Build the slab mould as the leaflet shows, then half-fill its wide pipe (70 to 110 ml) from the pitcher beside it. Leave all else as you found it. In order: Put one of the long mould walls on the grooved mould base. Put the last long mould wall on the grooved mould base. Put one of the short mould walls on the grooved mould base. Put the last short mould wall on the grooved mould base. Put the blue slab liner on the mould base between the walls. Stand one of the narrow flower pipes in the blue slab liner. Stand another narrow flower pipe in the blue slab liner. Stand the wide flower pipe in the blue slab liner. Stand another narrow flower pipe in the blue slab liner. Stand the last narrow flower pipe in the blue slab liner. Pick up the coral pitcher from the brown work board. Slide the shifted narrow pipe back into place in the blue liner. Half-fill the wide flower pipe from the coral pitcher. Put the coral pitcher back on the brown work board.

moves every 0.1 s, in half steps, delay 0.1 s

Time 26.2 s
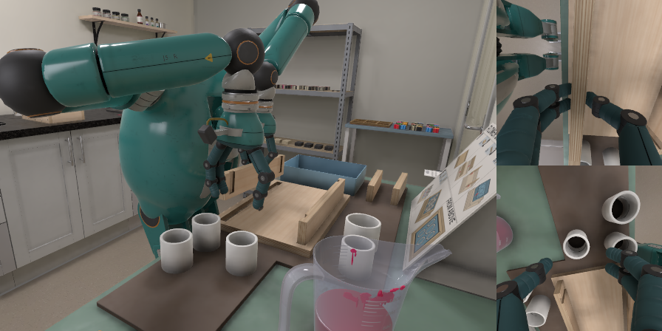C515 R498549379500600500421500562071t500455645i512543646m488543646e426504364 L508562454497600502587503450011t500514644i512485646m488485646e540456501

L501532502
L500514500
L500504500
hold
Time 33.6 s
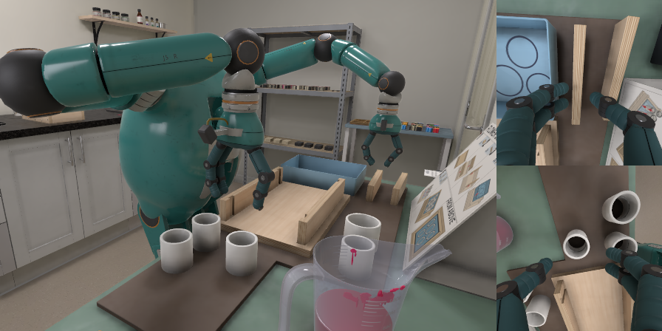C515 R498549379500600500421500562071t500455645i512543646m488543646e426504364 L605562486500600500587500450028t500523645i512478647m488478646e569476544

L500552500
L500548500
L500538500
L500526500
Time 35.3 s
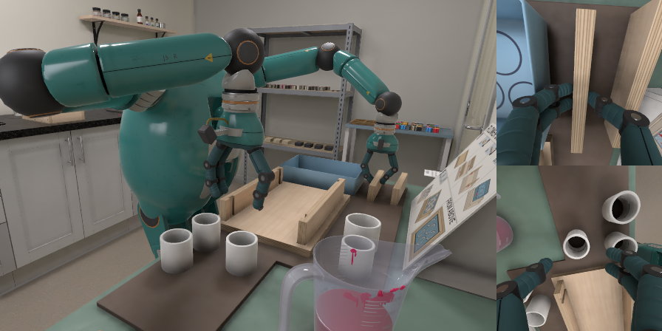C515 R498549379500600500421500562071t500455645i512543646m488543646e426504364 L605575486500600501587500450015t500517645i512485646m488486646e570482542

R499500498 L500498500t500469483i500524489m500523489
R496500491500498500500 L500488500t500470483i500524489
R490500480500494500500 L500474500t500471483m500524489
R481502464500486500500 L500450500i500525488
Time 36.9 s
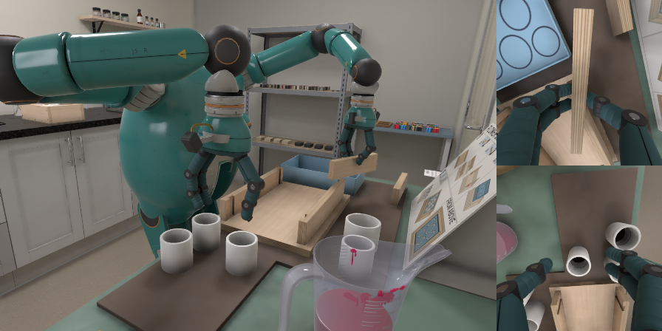C515 R492549368499600500414500551071t500455645i512543646m488543646e419500366 L574554461500600502549501413012t500514644i512486646m488486646e562468527

L423498440500538500500
L423498440501538502500
L422500438501536502500
L422500438500536500500
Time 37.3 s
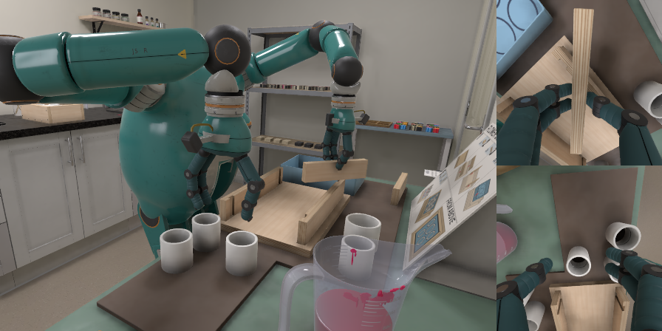C515 R492549368499600500414500551071t500455645i512543646m488543646e419500366 L557553448500600502523502403012t500514644i512486646m488486646e558469515

L423500440500538500500
L423498440500538500500
L422500438500538500500e457510435
L423500437500538500500e451512434
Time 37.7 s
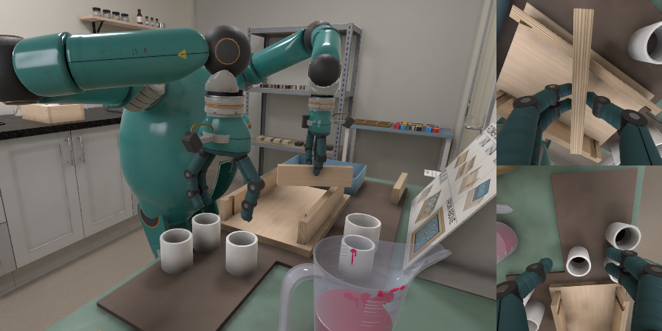C515 R492549368499600500414500551071t500455645i512543646m488543646e419500366 L540553435501600503495503400012t500514644i512486646m488486646e550471501

L422498438501538502500
L424500442501536502500
L427500442500536500500
L432500446500534500500
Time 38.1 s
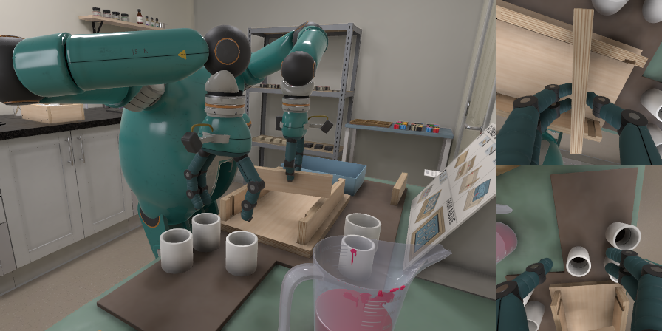C515 R492549368499600500414500551071t500455645i512543646m488543646e419500366 L524554422502600504467504406012t500514644i512486646m488486646e539475488

L440502453500528500500
L459510468500518500500
L478512484500510500500
L492510493498504501500
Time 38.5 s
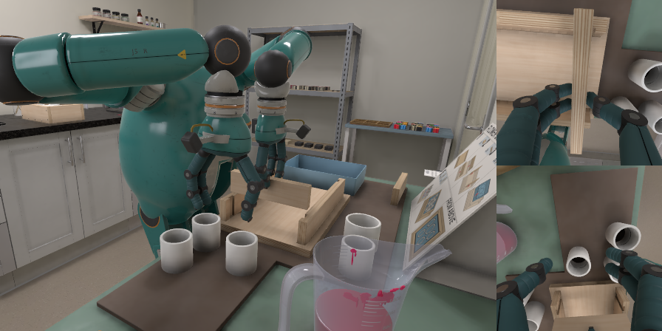C515 R492549368499600500414500551071t500455645i512543646m488543646e419500366 L513555413502600504451505413012t500514644i512486646m488486646e531480481

hold
hold
hold
hold
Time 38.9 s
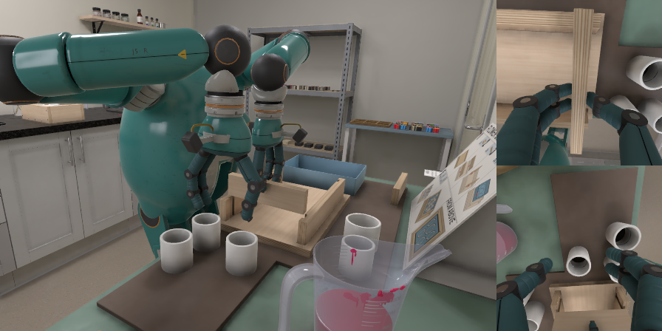C515 R492549368499600500414500551071t500455645i512543646m488543646e419500366 L512556413502600503450504413012t500514644i512486646m488486646e531480481

L502502503499502498500
L504504505
L502506503
L501506502
L500506500
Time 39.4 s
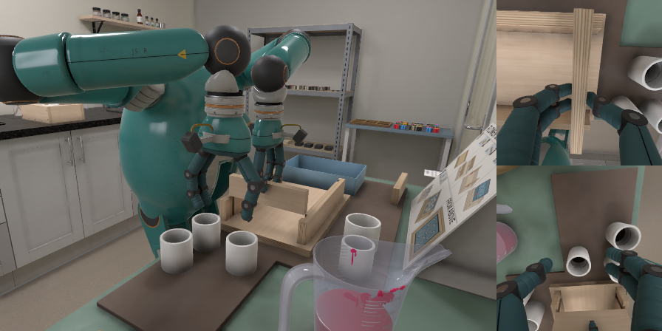C515 R492549368499600500414500551071t500455645i512543646m488543646e419500366 L513557413503600503449504414012t500514644i512486646m488486646e532480481

L500506500
L500506500
L500504500
L500502500
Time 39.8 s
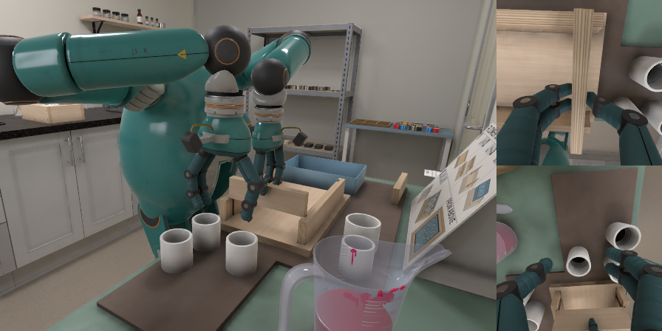C515 R492549368499600500414500551071t500455645i512543646m488543646e419500366 L513558413503600503449504414012t500514644i512486646m488486646e532481481

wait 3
L500500500t500472484m500525488
hold
hold
L500506500
L498514501498500501500
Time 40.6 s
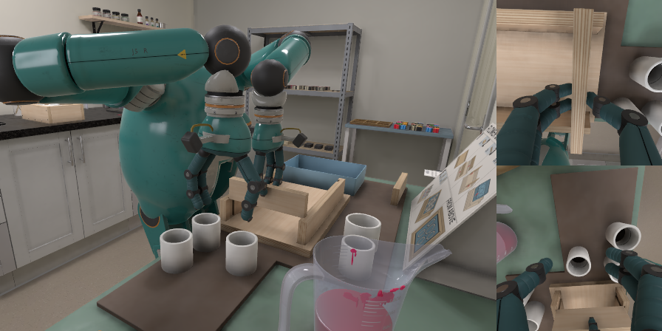C515 R492549368499600500414500551071t500455645i512543646m488543646e419500366 L513559413503600503449504414012t500514644i512486646m488486646e532481481

L498522501
L500526500
L500530500
L500532500
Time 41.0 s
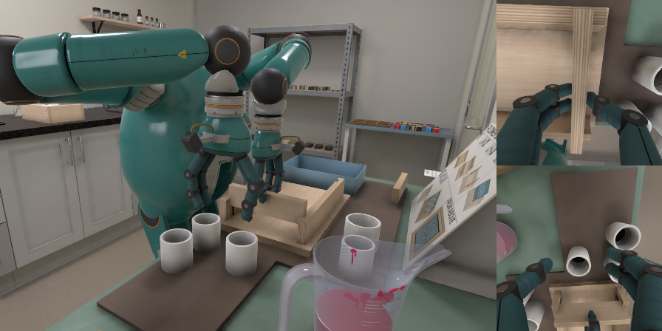C515 R492549368499600500414500551071t500455645i512543646m488543646e419500366 L513564413502600502449503414012t500514644i512486646m488486646e532484481

L500530500
L499528498
L500524500
L500518500
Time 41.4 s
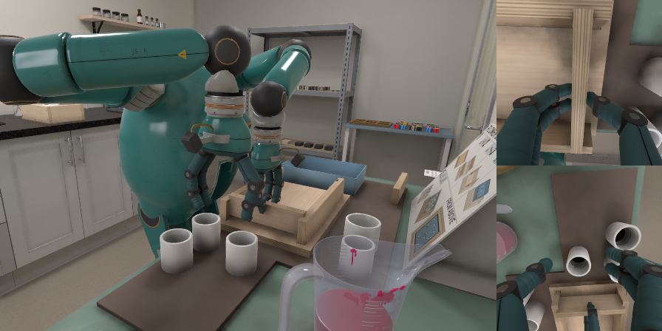C515 R492549368499600500414500551071t500455645i512543646m488543646e419500366 L513570413502600502449503414012t500514644i512486646m488486646e532487480

L503510498
L506504495
L508504494
L506504495
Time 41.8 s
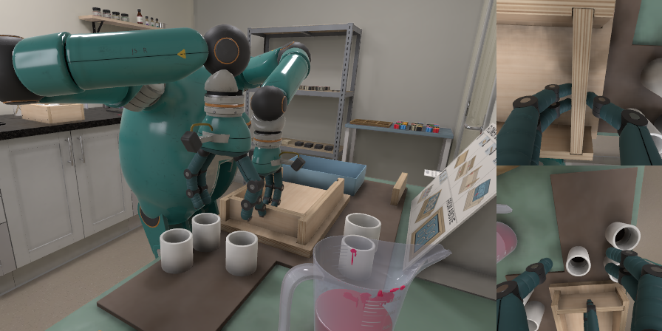C515 R492549369500600500414500551071t500455645i512543646m488543646e418500366 L513571413502600502449503414012t500514644i512486646m488486646e532489480

L498504501
L490504507
L488504507
L491504504
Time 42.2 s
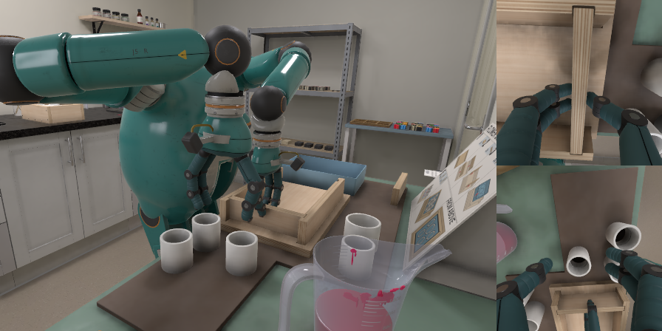C515 R492549368499600500414500551071t500455645i512543646m488543646e419500366 L513571414503600502450503414012t500514644i512486646m488486646e532488480

L497506500
L503508498
L505510496
hold
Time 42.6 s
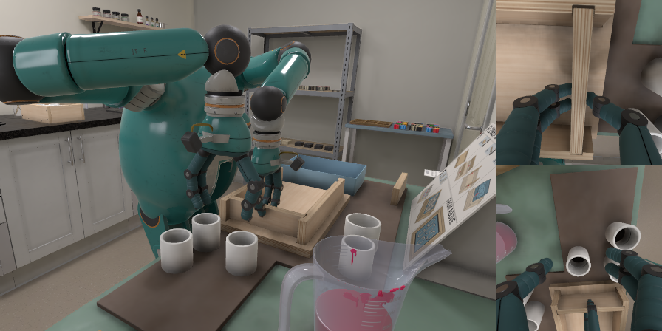C515 R492549369500600500414500551071t500455645i512543646m488543646e418500366 L513571413502600502449503414011t500514644i512486646m488486646e532488480

L503510498
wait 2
L503506498t500485494i500513495m500513495
L503502498t500500501i500501500m500501500
L503500498t500501500i500499500m500499500
L503498498t500503500i500498500m500498500
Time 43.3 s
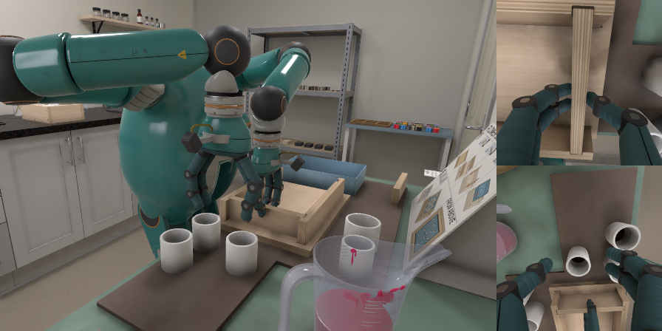C515 R492549369499600500414500551071t500455645i512543646m488543646e419500366 L513571413502600502449503414015t500516645i512484646m488484646e532488480

L502490499t500503499i500497500m500497500
L503476500t500504500i500497500m500497500
L505452504500498500500t500502500i500497500m500497500
L514440509500494500500t500502500i500497500m500497500
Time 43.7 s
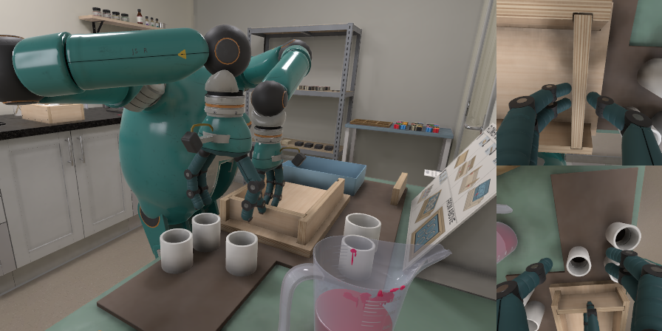C515 R492549368500600500414500551071t500455645i512543646m488543646e418500366 L514565413502600502450503414022t500519644i512481646m488481646e533485481

L543454525500482500500t500503501e528456531
L576478546500470500500i500498500m500498500
L592494556500464500500
L593498558500462500500
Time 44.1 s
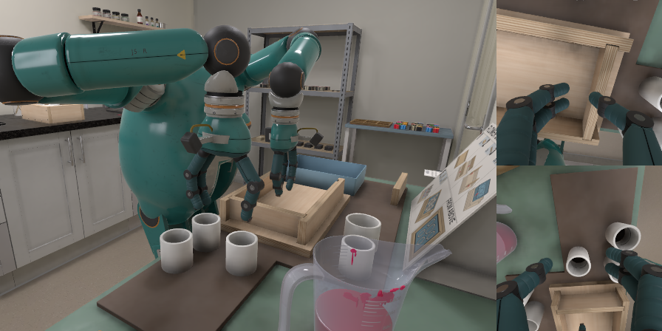C515 R492549368500600500414500551071t500455645i512543646m488543646e418500366 L527559422502600502467502406027t500522645i512478646m488479646e542477490

L593502558500462500500t500501500
L592502556500464500500
L593502558500464500500
L593500558500462500500
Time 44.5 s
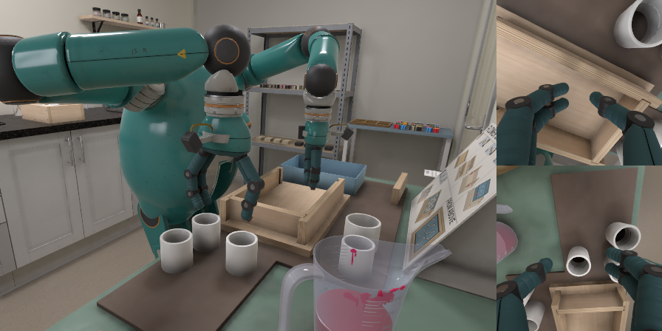C515 R492549368500600500414500551071t500455645i512543646m488543646e418500366 L547559434502600502494502400028t500523645i512478646m488478647e553475503

L593500558500462500500
L592500556500464500500
L592502556500464500500e527498553
L593502555500462500500e523498550
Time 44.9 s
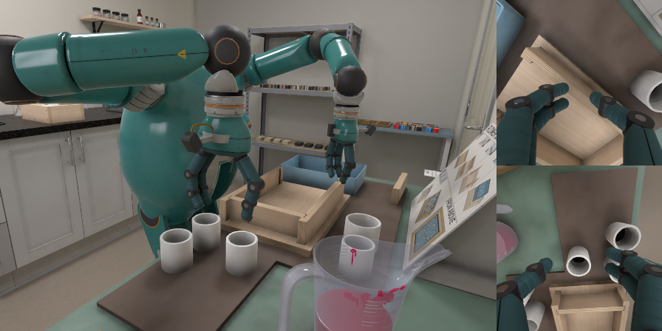C515 R492549368500600500414500551071t500455645i512543646m488543646e418500366 L567559446501600501522501402028t500523645i512478646m488478647e561474515

L593500555500462500500e521502549
L593500558500462500500e520508547
L593500558499464498500e518510541
L592500556499464498500e515512536
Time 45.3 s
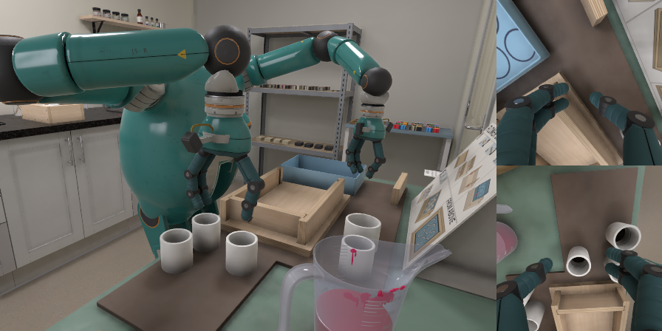C515 R492549368500600500414500551071t500455645i512543646m488543646e418500366 L587559459501600501548500412028t500523645i512478646m488478647e565476525

L592504556500462500500e515516531
L593500558500462500500e513518525
L590502558500464500500
L588496552499466498500
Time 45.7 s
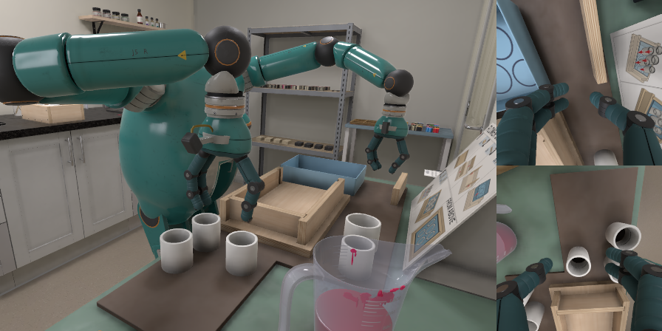C515 R492549368500600500414500551071t500455645i512543646m488543646e418500366 L607559471500600500570500429028t500523645i512478646m488478647e568480531

L577504547500468500500
L567506540500474500500
L546508528500482500500
L524510515500490500500
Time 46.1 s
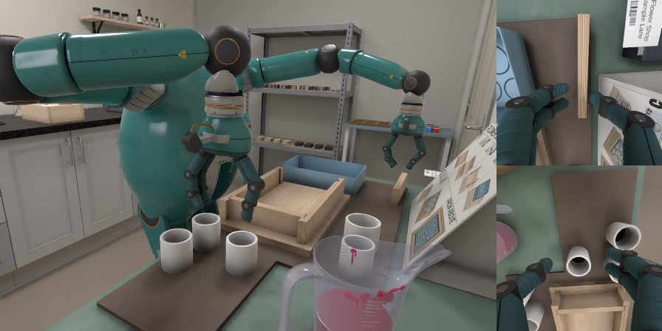C515 R492549368499600500414500551071t500455645i512543646m488543646e419500366 L621560480499600500583500444028t500523645i512478646m488478647e570486532

L509508506
hold
hold
L502500499
hold
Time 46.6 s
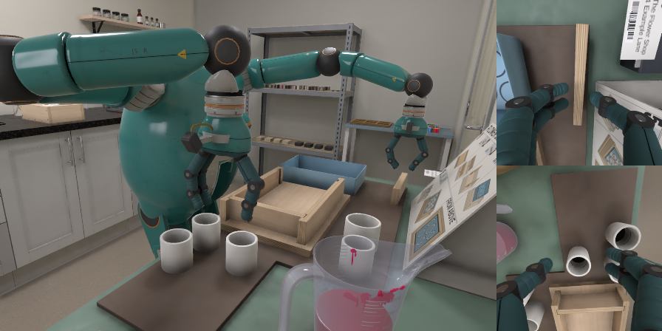C515 R492549368499600500414500551071t500455645i512543646m488543646e419500366 L622561480500600500584500445028t500523645i512478646m488478647e570487531

hold
L500508500
L498520501
L498536501
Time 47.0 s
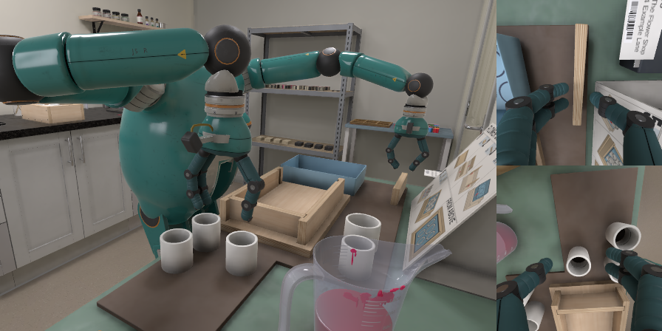C515 R492549368500600500414500551071t500455645i512543646m488543646e419500366 L622562480500600500584500445028t500523645i512478646m488478647e570488531

L500548500
L502552499
L500548500
L500536500
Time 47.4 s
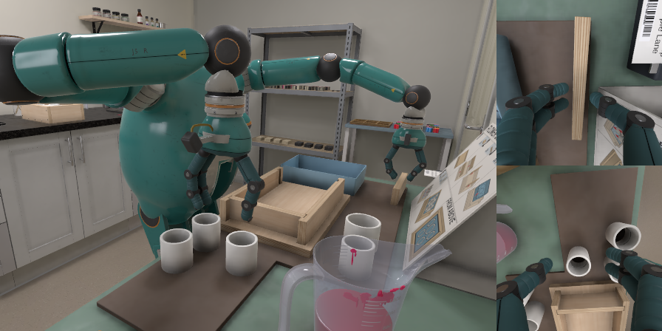C515 R492549368499600500414500551071t500455645i512543646m488543646e419500366 L622572480500600500584500445028t500523645i512478646m488478647e571494530

L500524500
L500512500
hold
hold
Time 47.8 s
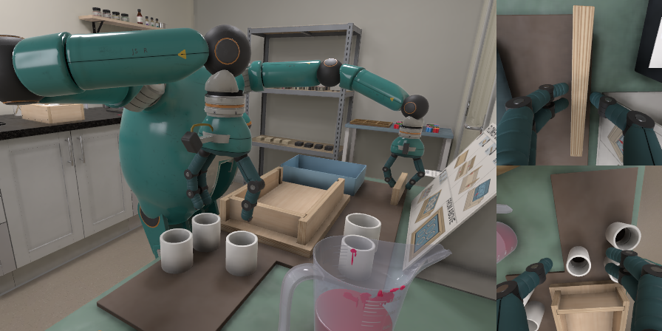C515 R492549368499600500414500551071t500455645i512543646m488543646e419500366 L622576480500600500584500445028t500523645i512478646m488478647e571496530

hold
Lt500495500i500505500m500505500
hold
Lm500505500
Lt500495500i500505500m500505500
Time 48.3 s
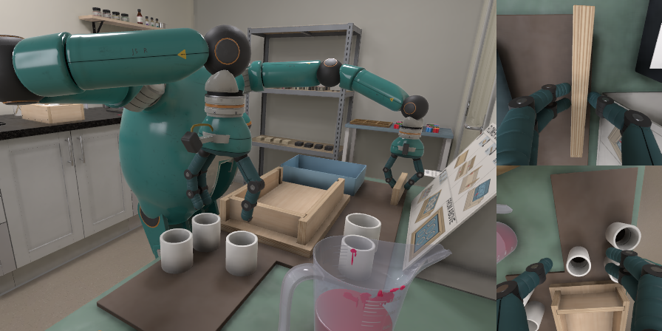C515 R492549368499600500414500551071t500455645i512543646m488543646e419500366 L622576480500600500584500445019t500518645i512482646m488483647e571496530

Lt500495500i500505500m500505500
Lm500505500
Lt500494497i500504498m500505498
Lt500482491i500513494m500514494
Lt500471483i500522489m500522489
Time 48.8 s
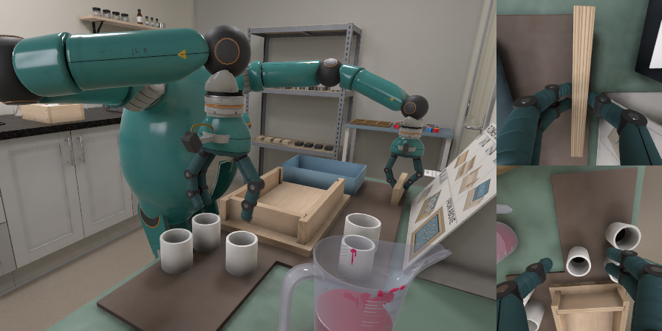C515 R492549368499600500414500551071t500455645i512543646m488543646e419500366 L622576480500600500584500445014t500516645i512485647m488485647e571496530

Lt500469481i500524488m500524487
L500494500t500470482i500524488m500525487
L500484500t500471483m500525488
L500464500
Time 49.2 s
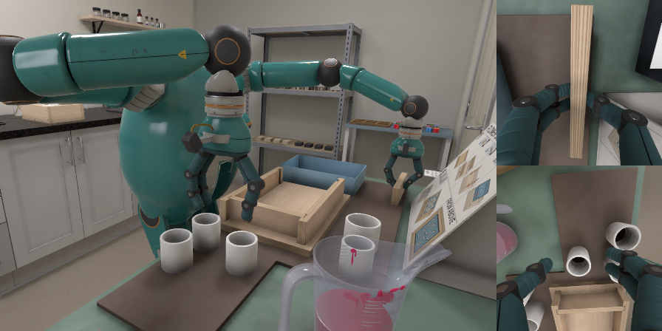C515 R492549368499600500414500551071t500455645i512543646m488543646e419500366 L622576480500600500584500445012t500514644i512485646m488486646e571495530

L500444500
L497426500
L494418499500502500500
L480430497500512500500
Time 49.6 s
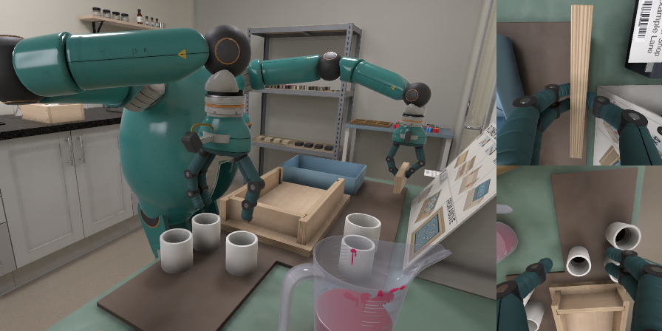C515 R492549368499600500414500551071t500455645i512543646m488543646e418500366 L622563480500600500584500445012t500514644i512485646m488486646e570487532

L458458497502524499500e492450523
L444482495502532499500e493454528
L438492494501536502500
L438500494501536502500
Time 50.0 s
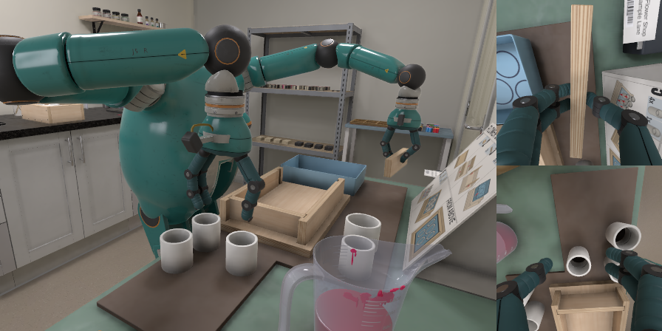C515 R492549368499600500414500551071t500455645i512543646m488543646e419500366 L613555479501600500572500431012t500514644i512485646m488486646e569478537

L438498494501536502500
L438500494501536502500
L438500494501536502500
L439498495500536500500
